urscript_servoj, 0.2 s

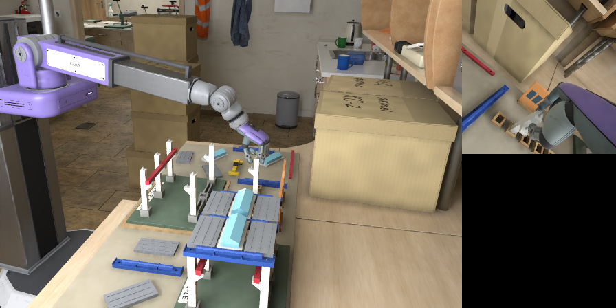R joints 7 83 267 12 -48 -20, 894 -68 155, -1 0 -100, 99 12 -1, 7, tips 15 28 121, 15 65 122, 6 36 87, -8 31 78, -18 32 70. Torso joints 694. Base. Camera 1152 -1245 673, -26 89 -38, 96 29 2
servoj([0.1307, 1.4537, 0.267, 0.2013, -0.8408, -0.3413])
rq_move(235)
set_thumb([0.015, 0.028, 0.121])
set_index([0.015, 0.065, 0.122])
set_middle([0.006, 0.036, 0.087])
set_ring([-0.008, 0.031, 0.078])
set_little([-0.018, 0.032, 0.070])
set_torso([0.694])
set_base([0.000, 0.000, 0.0000])

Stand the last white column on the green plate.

servoj([0.1308, 1.4493, 0.268, 0.2018, -0.8360, -0.3431])
rq_move(244)
set_thumb([0.015, 0.032, 0.120])
set_index([0.015, 0.062, 0.121])
set_middle([0.006, 0.035, 0.086])
set_ring([-0.008, 0.031, 0.077])
set_little([-0.017, 0.032, 0.071])
